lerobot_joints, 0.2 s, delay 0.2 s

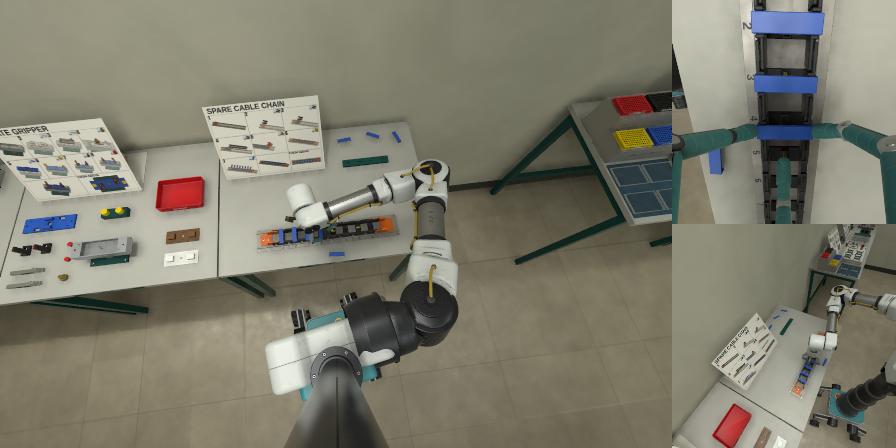R joints 73 33 -98 125 70 -96 133, 411 -86 42, -3 -19 -98, 78 -61 10, 48, tips 0 -37 199, 33 20 200, -14 8 195. Torso joints 445. Base. Camera 34 -22 1094, 34 -10 -93, -28 -96 0
{"j1.pos": 72.6, "j2.pos": 33.1, "j3.pos": -97.8, "j4.pos": 124.9, "j5.pos": 69.9, "j6.pos": -95.7, "j7.pos": 132.6, "grip.pos": 27, "thumb_x.pos": 0.0, "thumb_y.pos": -37.0, "thumb_z.pos": 199.2, "index_x.pos": 32.5, "index_y.pos": 20.4, "index_z.pos": 199.7, "middle_x.pos": -13.6, "middle_y.pos": 7.6, "middle_z.pos": 195.1, "t1.pos": 445.4, "forward.pos": 0.0, "left.pos": 0.0, "turn_left.pos": 0.0}

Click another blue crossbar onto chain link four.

{"j1.pos": 72.0, "j2.pos": 32.9, "j3.pos": -98.2, "j4.pos": 124.2, "j5.pos": 69.1, "j6.pos": -95.2, "j7.pos": 132.3, "grip.pos": 18, "thumb_x.pos": 0.0, "thumb_y.pos": -21.4, "thumb_z.pos": 196.6, "index_x.pos": 17.5, "index_y.pos": -0.5, "index_z.pos": 194.7, "middle_x.pos": -13.3, "middle_y.pos": 7.5, "middle_z.pos": 195.0, "t1.pos": 445.3, "forward.pos": 0.0, "left.pos": -0.1, "turn_left.pos": 0.0}
